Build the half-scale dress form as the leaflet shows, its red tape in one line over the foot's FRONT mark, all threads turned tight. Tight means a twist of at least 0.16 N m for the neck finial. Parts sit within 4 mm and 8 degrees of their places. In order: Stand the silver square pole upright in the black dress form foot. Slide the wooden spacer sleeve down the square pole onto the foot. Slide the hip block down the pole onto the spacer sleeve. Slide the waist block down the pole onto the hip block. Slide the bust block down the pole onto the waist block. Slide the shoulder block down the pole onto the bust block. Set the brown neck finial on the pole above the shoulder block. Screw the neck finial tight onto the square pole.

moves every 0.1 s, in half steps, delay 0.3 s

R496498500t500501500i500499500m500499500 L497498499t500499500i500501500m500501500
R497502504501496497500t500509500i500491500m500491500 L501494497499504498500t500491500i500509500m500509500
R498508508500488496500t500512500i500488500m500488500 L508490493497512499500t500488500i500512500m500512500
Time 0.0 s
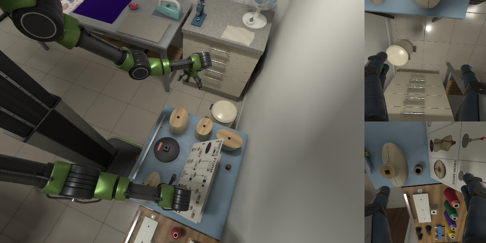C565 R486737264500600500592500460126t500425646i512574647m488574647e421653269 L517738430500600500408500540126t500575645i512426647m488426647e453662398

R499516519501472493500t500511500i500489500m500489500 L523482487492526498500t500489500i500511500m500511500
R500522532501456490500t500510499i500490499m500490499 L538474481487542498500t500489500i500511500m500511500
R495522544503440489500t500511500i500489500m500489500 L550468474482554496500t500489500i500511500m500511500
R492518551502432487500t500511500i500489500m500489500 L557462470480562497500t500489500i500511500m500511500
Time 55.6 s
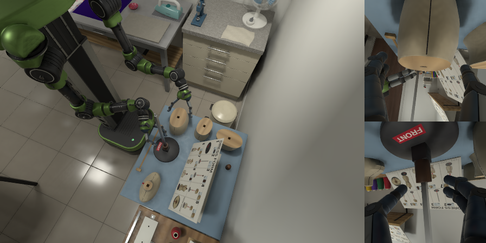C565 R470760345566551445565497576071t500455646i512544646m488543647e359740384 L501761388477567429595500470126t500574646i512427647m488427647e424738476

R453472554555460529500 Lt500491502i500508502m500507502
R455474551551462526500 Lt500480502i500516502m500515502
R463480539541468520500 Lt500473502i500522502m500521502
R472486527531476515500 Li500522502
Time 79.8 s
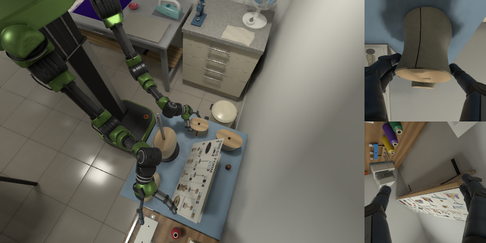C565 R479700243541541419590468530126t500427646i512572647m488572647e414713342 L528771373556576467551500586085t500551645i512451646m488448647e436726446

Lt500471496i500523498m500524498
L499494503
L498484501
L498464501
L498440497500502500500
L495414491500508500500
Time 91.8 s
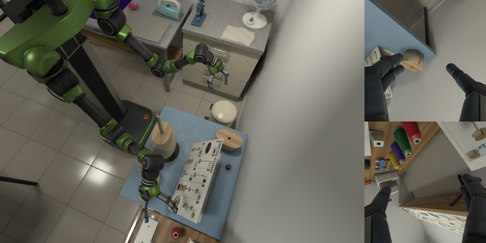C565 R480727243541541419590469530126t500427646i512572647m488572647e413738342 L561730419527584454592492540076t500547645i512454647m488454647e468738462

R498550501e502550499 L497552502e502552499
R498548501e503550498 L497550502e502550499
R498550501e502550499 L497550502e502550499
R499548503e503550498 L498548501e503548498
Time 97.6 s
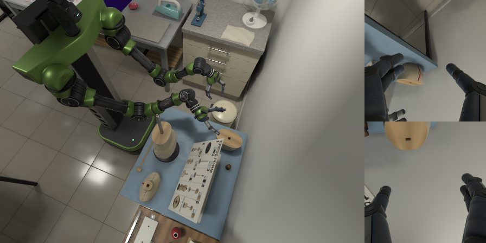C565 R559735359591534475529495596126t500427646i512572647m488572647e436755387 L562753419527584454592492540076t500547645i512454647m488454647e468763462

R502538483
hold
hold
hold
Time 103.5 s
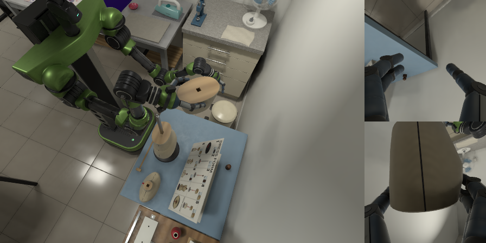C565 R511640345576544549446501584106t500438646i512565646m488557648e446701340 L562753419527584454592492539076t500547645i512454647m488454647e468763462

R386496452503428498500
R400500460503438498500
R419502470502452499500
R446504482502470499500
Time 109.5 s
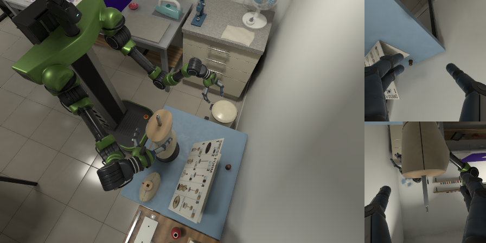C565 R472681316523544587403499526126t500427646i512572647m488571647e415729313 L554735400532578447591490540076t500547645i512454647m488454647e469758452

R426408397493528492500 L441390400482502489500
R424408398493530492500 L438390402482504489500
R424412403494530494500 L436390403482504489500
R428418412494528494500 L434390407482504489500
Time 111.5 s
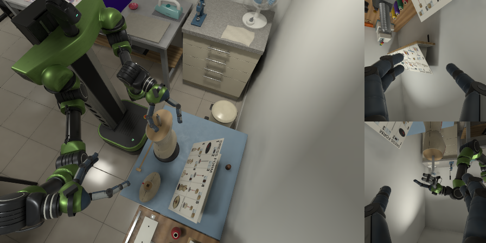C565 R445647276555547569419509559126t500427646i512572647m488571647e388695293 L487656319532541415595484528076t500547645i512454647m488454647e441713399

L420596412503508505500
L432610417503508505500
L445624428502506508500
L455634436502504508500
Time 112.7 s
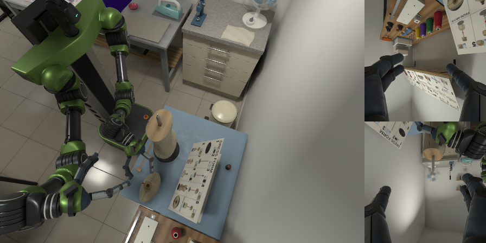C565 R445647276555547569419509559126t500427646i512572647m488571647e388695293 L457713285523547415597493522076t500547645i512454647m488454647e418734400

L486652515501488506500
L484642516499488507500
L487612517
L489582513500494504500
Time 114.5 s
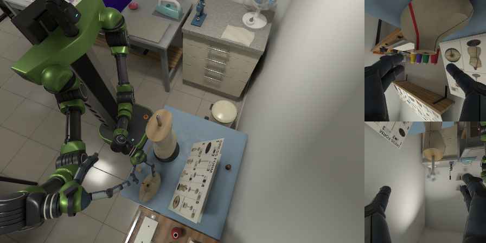C565 R445647276555547569419509559126t500427646i512572647m488571647e388695293 L453760287529550419594500534076t500547645i512454647m488454647e413753411

L512540468499500498500
L510540469t500496500i500504500m500504500
L507532475t500488500i500512500m500512500
L505522484t500488500
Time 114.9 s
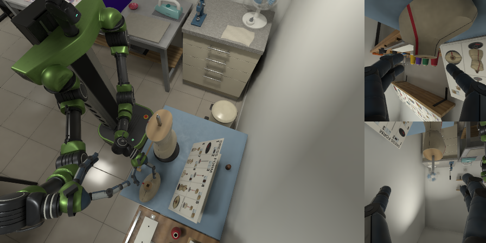C565 R445647276555547569419509559126t500427646i512572647m488571647e388695293 L454763284529550419594500534076t500547645i512454647m488454647e414751409

L502510492t500488500i500512500m500512500
Lt500499500i500501500m500501500
L498500501t500493499i500505499m500504499
Lt500484496i500513498m500510498
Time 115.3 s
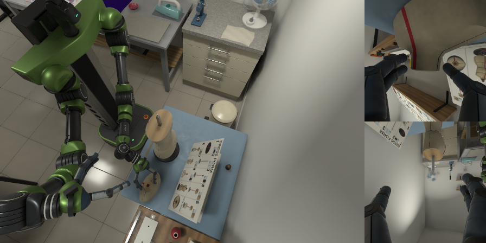C565 R445647276555547569420509559126t500427646i512572647m488571647e388695293 L456770279529550418594500534059t500539646i512462647m488462647e414745405

Lt500474493i500520496m500518496
hold
Lt500474493i500522495m500518496
hold
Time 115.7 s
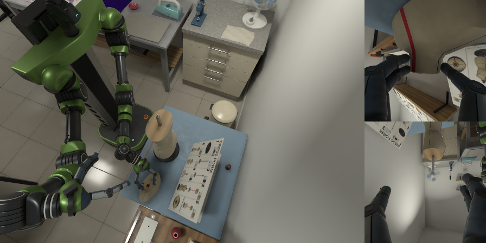C565 R445647276555547569419509559126t500427646i512572647m488571647e388695293 L456770279529550418594500534052t500535645i512465647m488467646e415744405

L497494504i500523495
L497484504
L499460503
L502430503
L506398503499498498500
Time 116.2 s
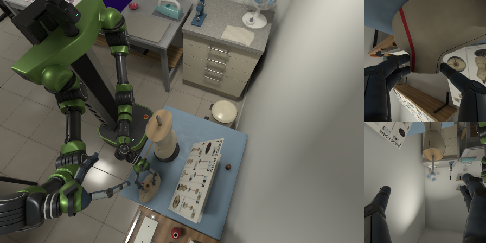C565 R445647276555547569419509559126t500427646i512572647m488571647e388695293 L456770279529550418594500533050t500534645i512465646m488468646e415744405

L509376504499496498500
L514356504499494498500
L519344505499494498500
L522338506499494498500
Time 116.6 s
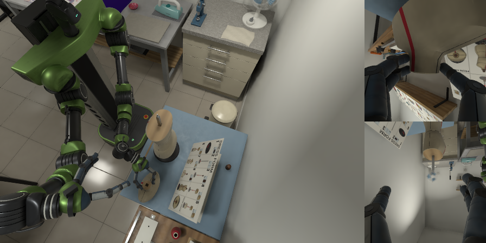C565 R445647276555547569419509559126t500427646i512572647m488571647e388695293 L457759279530550419594500534050t500534645i512465646m488468646e415743404

L526336509499494498500
L526334510
L527334512500496500500
L528336517
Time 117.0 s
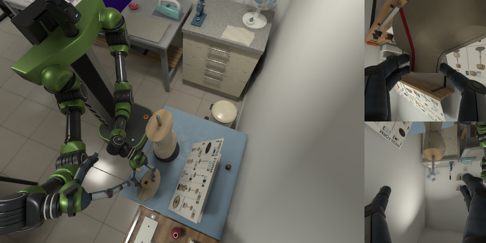C565 R445647276555547569419509559126t500427646i512572647m488571647e388695293 L460733279533549419593499537050t500534645i512465647m488468646e416735400

L528336521
L530338529
L530340536499502498500
L530346550
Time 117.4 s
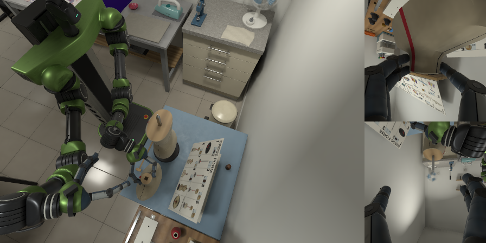C565 R445647276555547569419509559126t500427646i512572647m488571647e388695293 L465706280534549420592499539050t500534645i512465647m488468646e418720395

L528352567497504499500
L527360584497502499500
L525368598
L527374604500498500500
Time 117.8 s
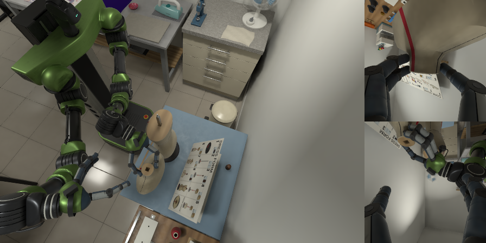C565 R445647276555547569419509559126t500427646i512572647m488571647e388695293 L470680286534549420592498538050t500534645i512465647m488468646e422706393

L528376606500496500500
L527382609500494500500
L522394616500494500500
L512418627500494500500
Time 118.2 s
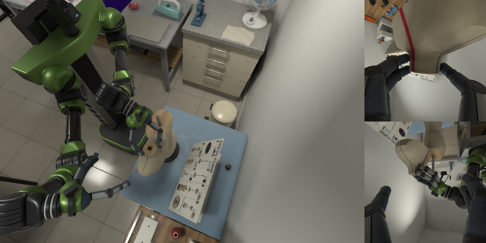C565 R445647276555547569419509559126t500427646i512572647m488571647e388695293 L475658302534548419592499538050t500533645i512465647m488468646e427699393

L500448635500494500500
L491478627500494500500
L489496603
L492502567503496501500
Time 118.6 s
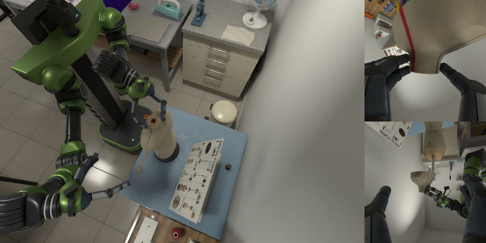C565 R445647276555547569419509559126t500427646i512572647m488571647e388695293 L479641321536548420591499541050t500533645i512465647m488468646e432692395

L494504533
L496502514
hold
hold
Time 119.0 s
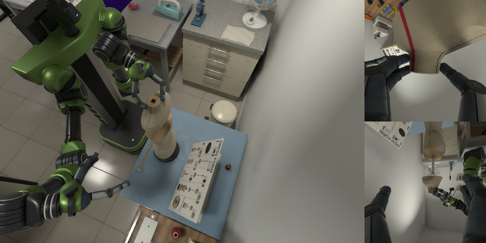C565 R445647276555547569419509559126t500427646i512572647m488571647e388695293 L478640337538548421590499543050t500533645i512465647m488468646e434696395

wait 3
L497498504
hold
hold
L498504505
L499512503501500502500
L501528502
L503540501502502503500
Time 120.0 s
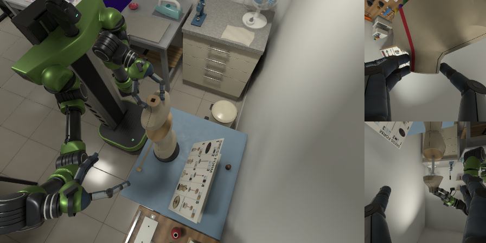C565 R445647276555547569419509559126t500427646i512572647m488571647e388695293 L478640337539549422590499544050t500533645i512465647m488468646e433696395

L503554501
L501564502
L501580502
L501590502
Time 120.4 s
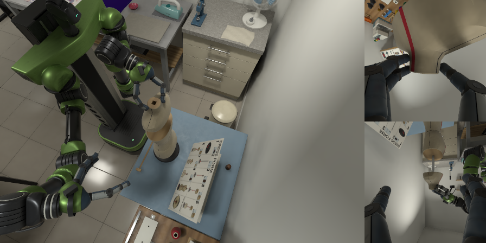C565 R445647276555547569419509559126t500427646i512572647m488571647e388695293 L478646337538550422590499543050t500533645i512465647m488468646e434699395

L503592501
L501584502
L501564502
L499546503t500482496i500518497m500514497
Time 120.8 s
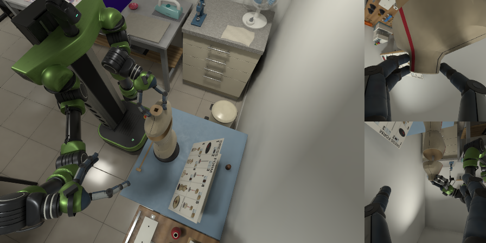C565 R445647276555547569419509559126t500427646i512572647m488571647e388695293 L478659337537551422590500543050t500533645i512465647m488468646e434711397

L499526503t500494499i500506499m500505499
Lt500501500i500499500m500499500
L499504503t500502500i500498500m500498500
Lt500503500i500497500m500497500
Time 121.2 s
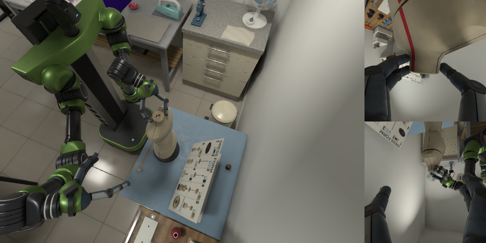C565 R445647276555547569419509559126t500427646i512572647m488571647e388695293 L479670337537551422590500543050t500534645i512465647m488468646e434723399

Lt500504500i500496500m500496500
Lt500505500i500496500m500494500
hold
Li500501500m500497500
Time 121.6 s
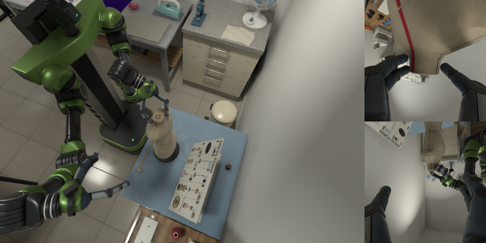C565 R445647276555547569419509559126t500427646i512572647m488571647e388695293 L479671337537551422590500543056t500537645i512462647m488465646e433724400

Li500501500
hold
L496492509t500506500i500494500m500493500
L493484516
L489466529
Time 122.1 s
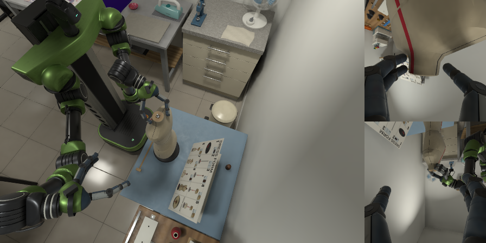C565 R445647276555547569419509559126t500427646i512572647m488571647e388695293 L479672336537551422590500543064t500541645i512460647m488460646e433724400

L488448544m500498500
L504436553503502498500t500490501i500509500m500510500
L537436553507504496500t500487501i500512500m500512500
L576452542511506491500t500488500i500512500m500512500
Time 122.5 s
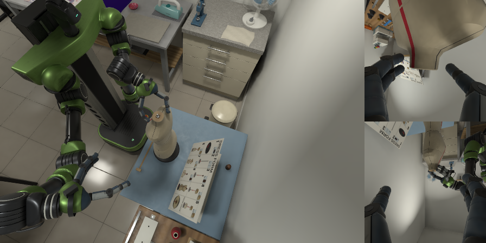C565 R445647276555547569419509559126t500427646i512572647m488571647e388695293 L478668339537551422590500543075t500546645i512454647m488454646e433723399

L613480526515508489500t500498500i500502500m500502500
L634514509516508488500t500490498i500508499m500508499
L640546499516508488500t500498500i500502500m500501500
L632572494515508489500t500489498i500509499m500509499
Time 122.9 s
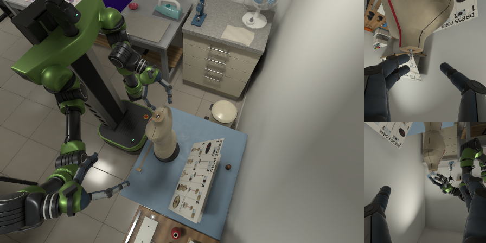C565 R445647276555547569420509559126t500427646i512572647m488571647e388695293 L485659346537553424591495541053t500535646i512465647m488465647e439715399

L622594493514508492500t500501501i500502501m500501501
L614608495513506495500i500501500
L608616501511504499500t500504501
L605620507509502500500
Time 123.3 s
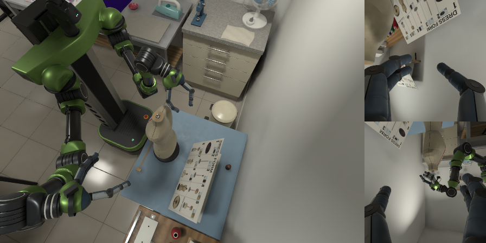C565 R445647276555547569420509559126t500427646i512572647m488571647e388695293 L508667346537558427593485535041t500528645i512470646m488470646e453716406

L604622513
L601624521503500501500
L600622526499500503500
L599622534
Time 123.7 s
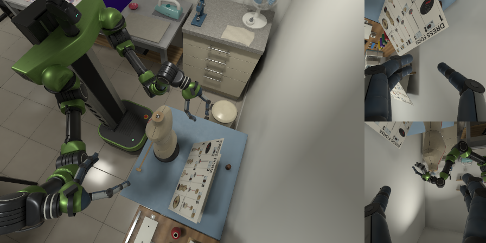C565 R445647276555547569420509559126t500427646i512572647m488571647e388695293 L527687345535563431593482531045t500531646i512470646m488469647e461726414

L600620540497500504500
L600620547496500505500
L597618553496500505500
L593616560494500506500
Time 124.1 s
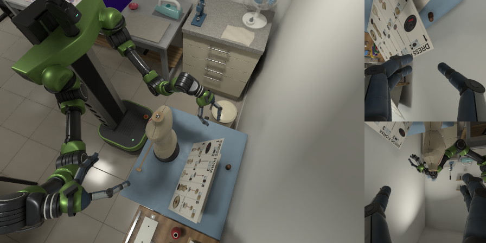C565 R445647276555547569419509559126t500427646i512572647m488571647e388695293 L544708349534564431594483531045t500531646i512470646m488469647e466736424

L588618567492500507500
L585618574491498508500
L581618578490498506500
L577618583490496506500
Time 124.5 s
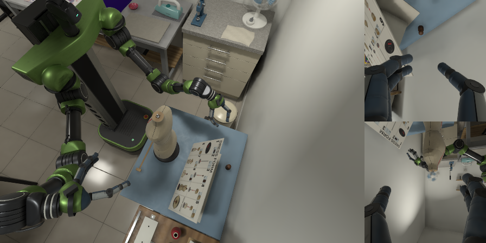C565 R445647276555547569419509559126t500427646i512572647m488571647e388695293 L561728357532563429594487531045t500531646i512470646m488469647e470743434

L570616587490496506500
L564614590488494507500
L557612589487494505500
L550596580489494504500
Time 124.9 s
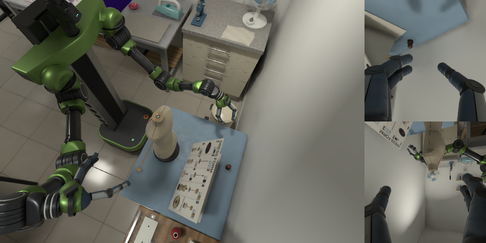C565 R445647276555547569419509559126t500427646i512572647m488571647e387695293 L575748370530561426594493533045t500531646i512470646m488469647e473749445

L535574563492496502500
L521544541495496503500
L510522522
hold
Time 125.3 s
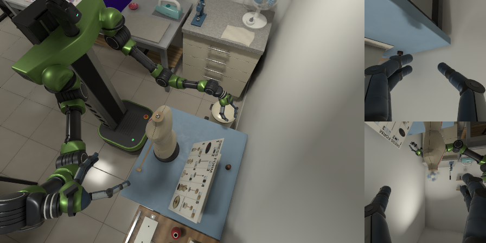C565 R445647276555547569419509559126t500427646i512572647m488571647e387695293 L585766383530557423593499536045t500531646i512470646m488469647e474754454

hold
hold
hold
B502506492
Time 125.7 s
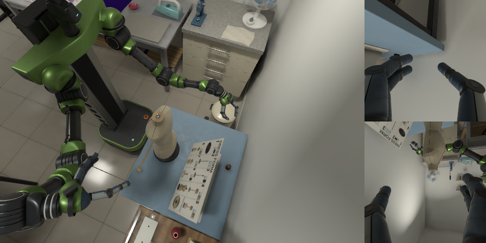C565 R445647276555547569419509559126t500427646i512572647m488571647e387695293 L587771387530556423593501537045t500531646i512470646m488469647e475755457

B506516479
B510528463
B514539451
L501500506 B517547440
B520553431
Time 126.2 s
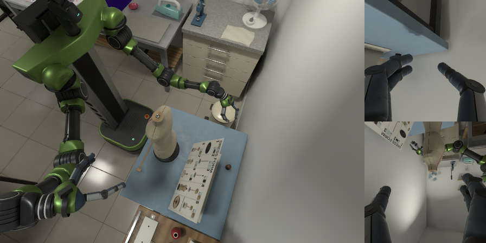C565 R441647276558547567422509562126t500427646i512572647m488571647e386695295 L587770381528556422594500533045t500531646i512470646m488469647e477754456

B522556426
B523556425
B522554428
B519550434
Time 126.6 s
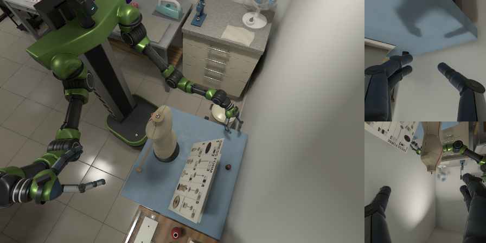C565 R426647281569547555434509575126t500427646i512572647m488571647e375695307 L588771358513556418599501516045t500531646i512470646m488469647e492754452

B516543443
L497496504499500498500 B513534454
B509524468
B504512484
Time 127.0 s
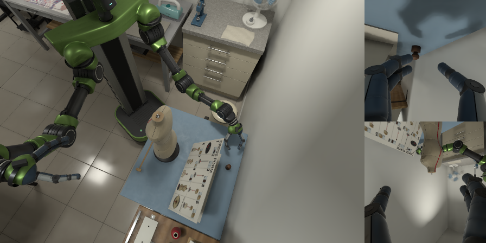C565 R410647288579547540451509587126t500427646i512572647m488571647e364695325 L584771331496556417600501496045t500531646i512470646m488469647e509754442

hold
hold
hold
hold
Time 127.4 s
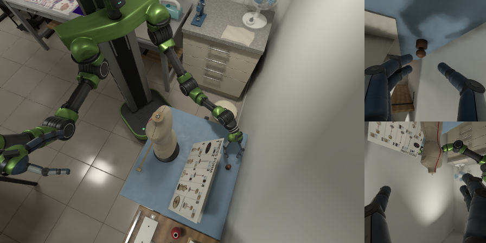C565 R404647292582547534458509590126t500427646i512572647m488571647e360695334 L581771321490556418599500488045t500531646i512470646m488469647e516755436

hold
hold
hold
hold
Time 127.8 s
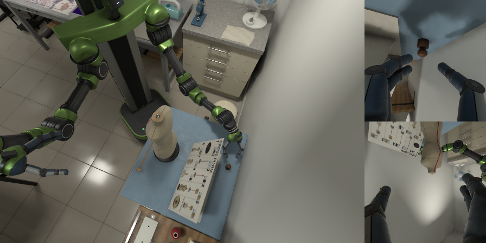C565 R403647291582547534458509590126t500427646i512572647m488571647e360695334 L580771321490556418599500488045t500531646i512470646m488469647e515755436

hold
hold
hold
L494498494
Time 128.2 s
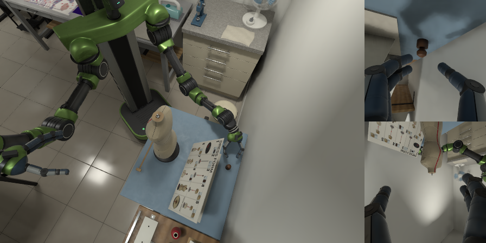C565 R403647292582547534458509590126t500427646i512572647m488571647e360695334 L580771321490556418599500488045t500531646i512470646m488469647e516755436

L487498485500502500500
L482496476
L483498478500504500500
L489496485500502500500
L494498494
hold
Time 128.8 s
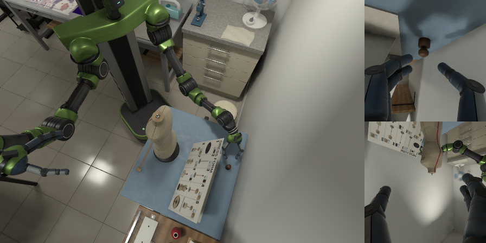C565 R403647292582547534458509590126t500427646i512572647m488571647e360695334 L579771318489556418599500487045t500531646i512470646m488469647e515754435

hold
hold
hold
hold
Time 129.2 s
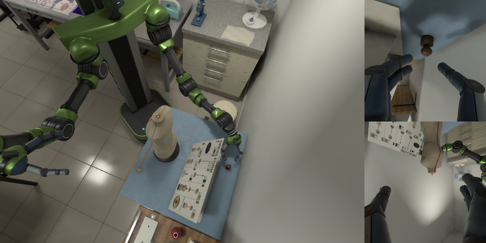C565 R403647292582547534458509590126t500427646i512572647m488571647e361695334 L577770316489556418599500486045t500531646i512470646m488469647e515753433

L499498503
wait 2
L498506497
L497514490
L495526480
L495536471
L495542466
L495544466t500496500i500504500m500505500
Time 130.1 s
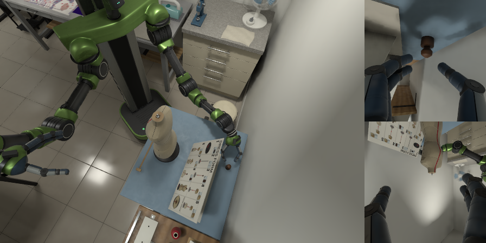C565 R403647292582547534458509590126t500427646i512572647m488571647e360695334 L577772315488556418599500486045t500531646i512470646m488469647e515752433

L495534475t500488500i500512500m500513500
L496524484t500488500
L498512492t500488500i500512500m500513500
Lt500497499i500502500m500503499
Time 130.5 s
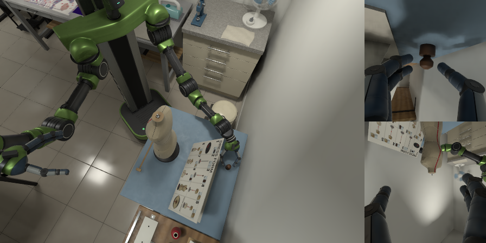C565 R403647292582547534458509590126t500427646i512572647m488571647e360695334 L576779309488556418599500486042t500530646i512471646m488471647e515747429

Lt500490496i500507498m500508497
L499500503t500482491i500514494m500513494
Lt500477489i500519493m500518493
Li500518493
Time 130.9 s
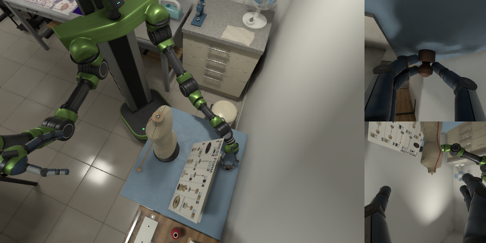C565 R403647292582547534458509590126t500427646i512572647m488571647e361695334 L576782307488556418599500486022t500520646i512480647m488482647e516744427

Lt500480491i500519493
hold
L499492503
L499482503
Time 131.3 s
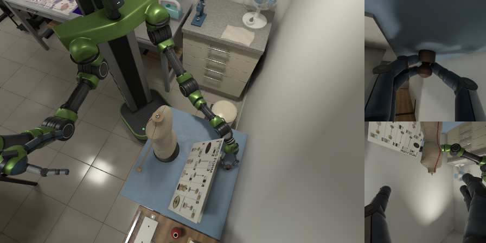C565 R403647292582547534458509590126t500427646i512572647m488571647e361695334 L576782307488556418599500486017t500517643i512481646m488483646e516744427

L500458504
L498430505500502500500
L498400508498506501500
L496374509494512501500
L498356508490518503500
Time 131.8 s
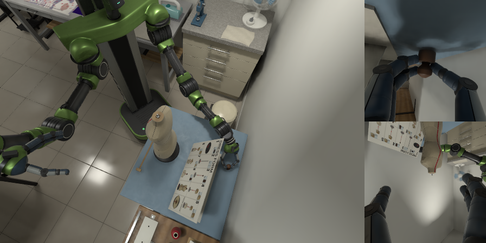C565 R403647291582547534458509590126t500427646i512572647m488571647e361695334 L576780307489556418599500486017t500517643i512482646m488483646e516744427

L497344504489520504500
L498338501490522506500
L492336498492520507500
L477338499495516507500
